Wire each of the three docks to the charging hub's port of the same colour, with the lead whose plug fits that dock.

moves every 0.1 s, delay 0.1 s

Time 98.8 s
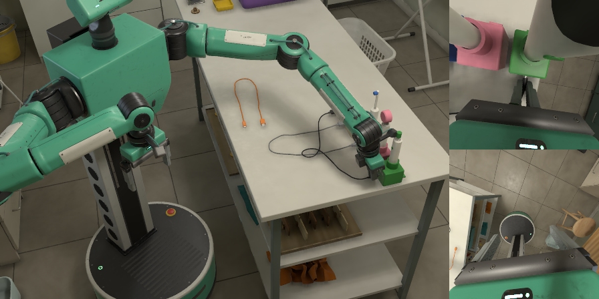C543 R433750491499600500431500428110e350710454 L604831559522597505525499403010e539746628

hold
hold
L505499502
L508499503
L510499504
L512499504
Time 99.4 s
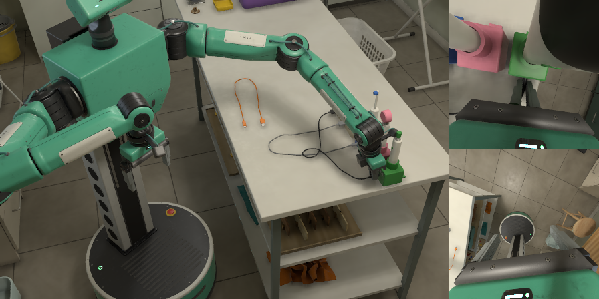C543 R432750491500600500431500428110e350710454 L605831560521598505525499403010e539747627

L512499504
L508499503
L505499502500500498500e499497496
L501499502
L498499501
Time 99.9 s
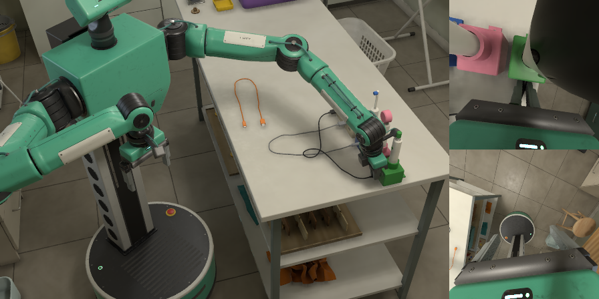C543 R433750491499600500431500428110e350710453 L605831560522598505525499403010e539746626

L496499501
hold
hold
hold
hold
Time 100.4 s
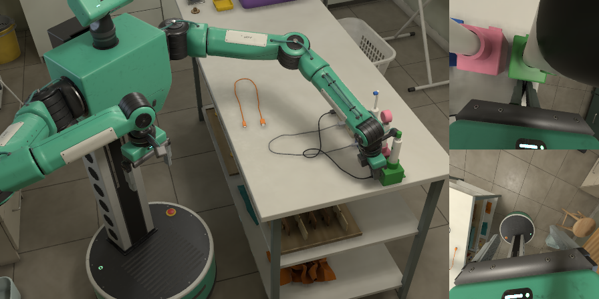C543 R433750491499600500431499428110e350710454 L605831560523597505525499403010e539745627

L496499501500500500519
hold
hold
L499498500
hold
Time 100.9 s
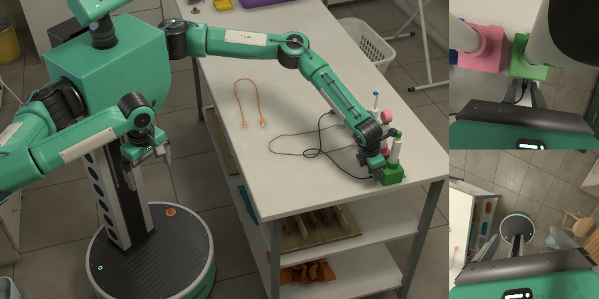C543 R433750491499600500431499428110e350710454 L604831560523597505525499403029e539745628

hold
L499499501
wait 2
R499498501 L499497501
R499493501e502495499 L499492501e499495495
R499485501e502487499 L499484501e499487495
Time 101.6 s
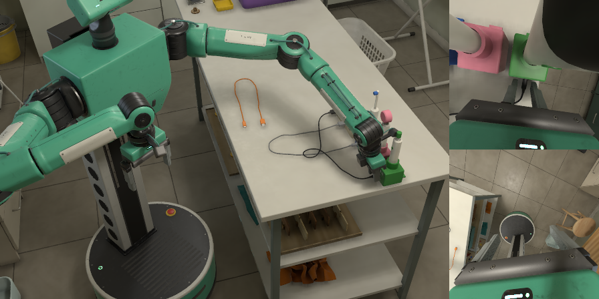C543 R433749491499600500431499428110e350709453 L605830560523597505525499403029e539744628

R498477501e502480500 L499477500e499480495
R498473501e502479500 L498473501e499480496
R499471500e502477500 L498470501e499478497
R499474500e502477500 L499472501e499478496
R499478501e502478500 L499477500e499481494
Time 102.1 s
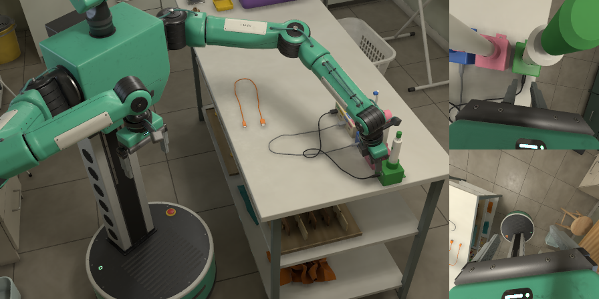C543 R433736491499600500431499428110e350697454 L605816560523597505525499403029e539732628

R499479501e502479500 L499479500e499482494
R499478501e502480500 L499478501e499482495
R499480501e502481499 L499479501e499482495
R499479501e502480499 L499478501e499481495
R499479501e502479499 L498478501e499481494
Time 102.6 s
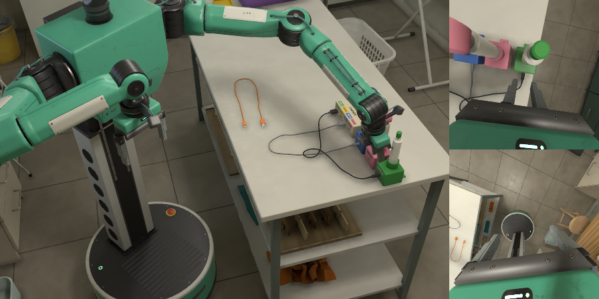C543 R433725491499600500431499428110e350686454 L605805560523597505525499403029e539721628

R498482500e501480499 L498482501e498483493
R498489500e501487499 L498489501e499489494
hold
hold
hold
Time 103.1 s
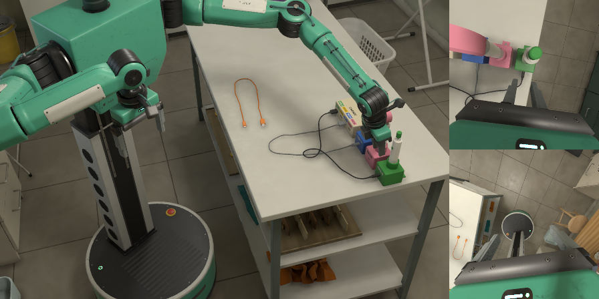C543 R433720491499600500431499428110e350680453 L604801560523597505525499403029e539715628

hold
hold
L493499507500501500500
L486501514500502500500
L479502522500506500500
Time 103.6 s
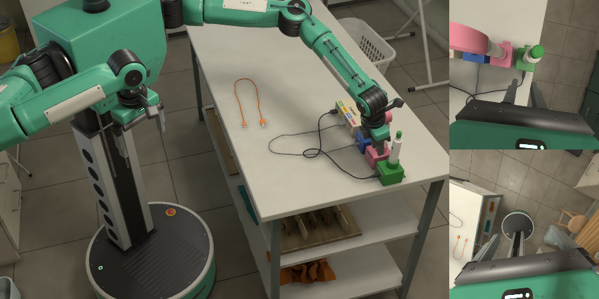C543 R433720491499600500431500428110e350680453 L602801562523597505524499403029e539714632

L474503527500512500500
L470504531500516500500e502494541
L468505532500518500500e499492543
L466505533500518499500
L466505533500518499500
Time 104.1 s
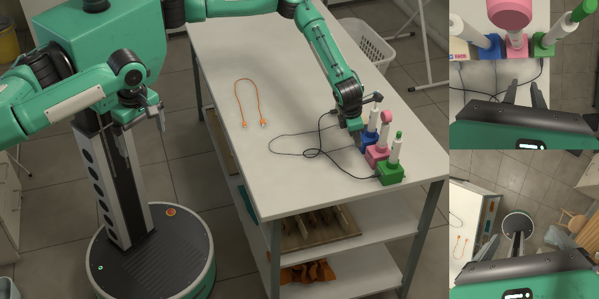C543 R433720491499600500431500428110e350680453 L586804577525597498496499400029e539711656

L466506533500519500500
L467506533500519500500
L467506533500519500500e490498537
L466506534500519500500e488497537
L467505533500518500500
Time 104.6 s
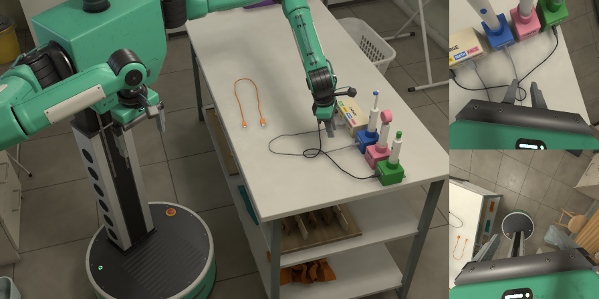C543 R433720491499600500431499428110e350680453 L568808594524597489462499408029e532710678

L466505533500518500500
L466506533500519499500
L466506534500519499500
L466506533500518500500
L466506534500518500500
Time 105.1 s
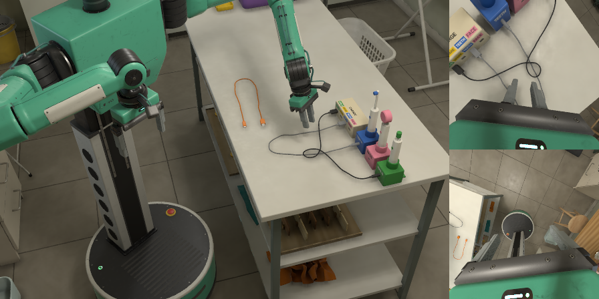C543 R433720491499600500431499428110e350680453 L551812611520596482434500425029e521710698

L467505533500519500500
L466505533499519500500
L465506533499519500500
L465507534500519500500
L466506534500519500500
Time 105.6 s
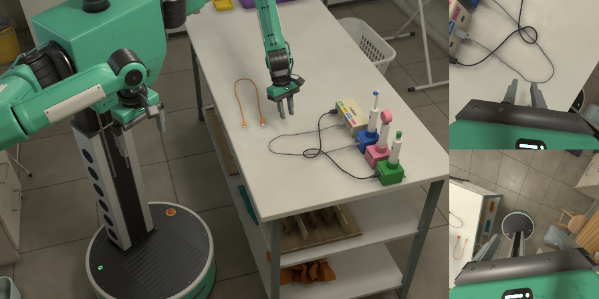C543 R433720491499600500431499428110e350680453 L533815628513596475412500452029e507708715

L467506534499519499500
L467508533499518500500
L468510531500518500500
L474514525500515500500
L482517517500512500500
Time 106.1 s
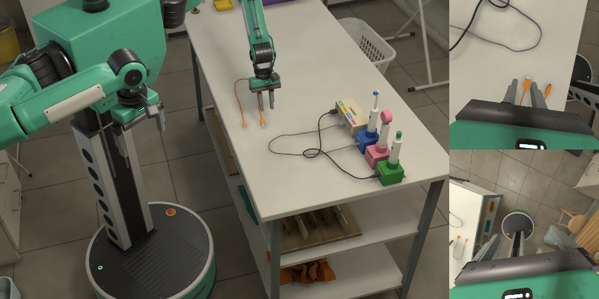C543 R433720492499600500431499428110e350680453 L516821643505596471402500483029e495703724

L490517509500507500500
L496515503
L499510500
L499505500500500500500
hold
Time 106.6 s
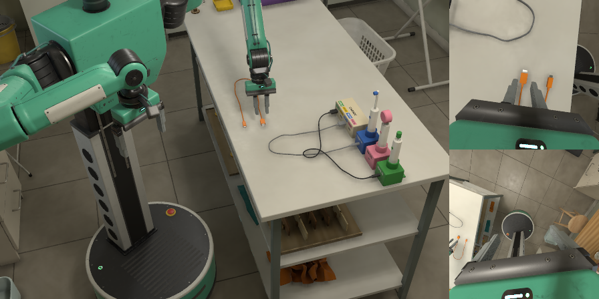C543 R433720491499600500431499428110e350680453 L514828645503596471401500489029e499705721

hold
hold
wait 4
L499499499
hold
hold
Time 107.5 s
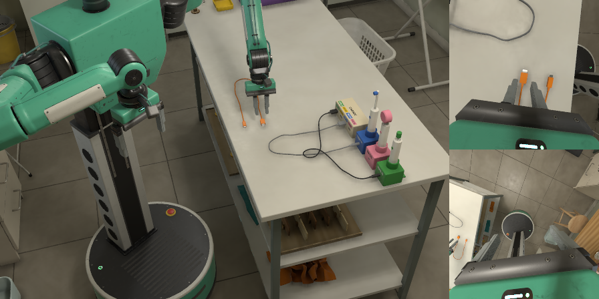C543 R433720491499600500431499428110e350680453 L514828645503596471401500489029e499705721

hold
L499508498
L499516497
L500518496
L499515497500501500500
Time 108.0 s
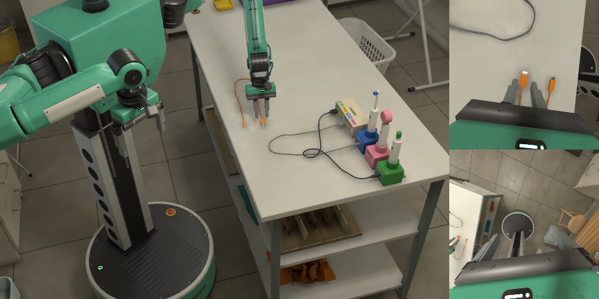C543 R433720491499600500431499428110e350680453 L515833644503596471401500489029e504707717

L499511498
L498508500
L498505500
L499502500
L499502500
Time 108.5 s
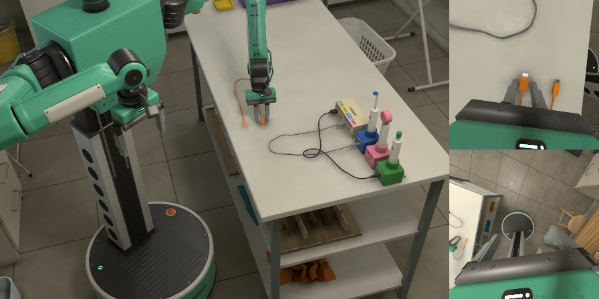C543 R433720492499600500431499428110e350680453 L515837644503596471401500490028e508709714

L499502500500500500472
hold
hold
hold
hold
hold
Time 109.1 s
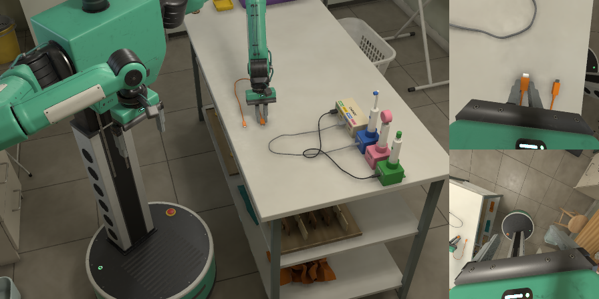C543 R433720491499600500431499428110e350680453 L515837644503596471401500490017e508709714

L499495500500499500500
L500488500500498500500
L502480499500494500500
L503475497500490500500
L509475494500485500500
L515478491500482500500
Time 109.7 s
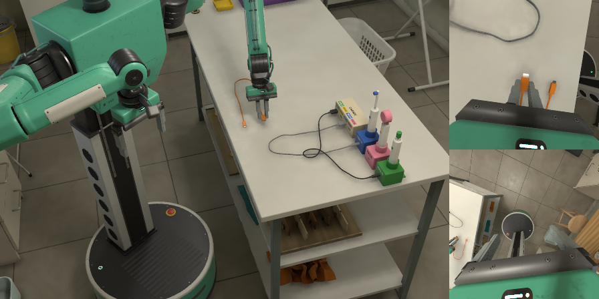C543 R433720492499600500431499428110e350680453 L516828643506596472402500479017e501706719

L521485488500482499500
L525490487500482499500
L527494486500481500500
L526497486500481500500
L525498486500481499500
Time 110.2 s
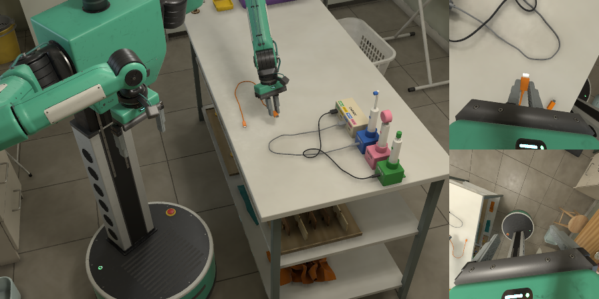C543 R433720491499600500431499428110e350680453 L529823637515596475415500447017e505707717

L525499486500481499500
L525499487500481499500
L526499486500481500500
L526499486500482500500
L525499486500482500500
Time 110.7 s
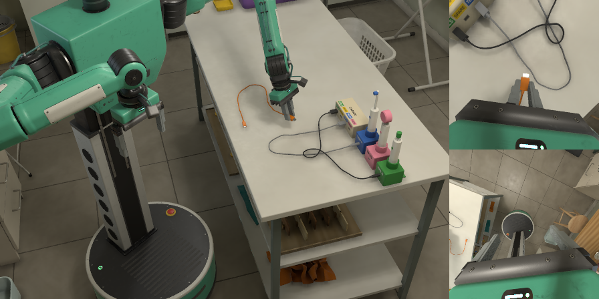C543 R433720491499600500431499428110e350680453 L543823630523596482438500421017e513710708

L525499487500481499500
L526499487500481499500
L526500486500481499500
L526499486500481500500
L525500486500481500500
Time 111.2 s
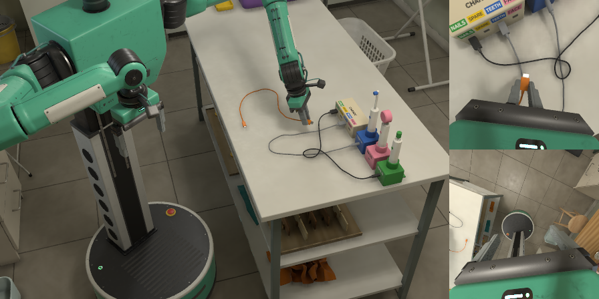C543 R433720491499600500431499428110e350680453 L558823623528596491468500405017e522714698

L525500487500482500500
L525502488500482499500
L526503489500481499500e514506472
L525507492500481500500e513506472
L523511494500482500500e511507474
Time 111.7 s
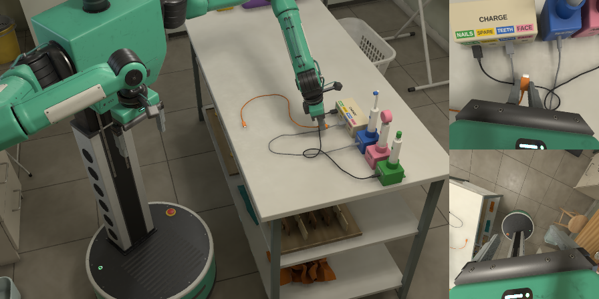C543 R433720491499600500431499428110e350680453 L572825617529596501502500400017e529717685

L520513499500485499500e509508477
L517511503500488499500e506508483
L515506505500492499500
L512502504
L509499502500499500500
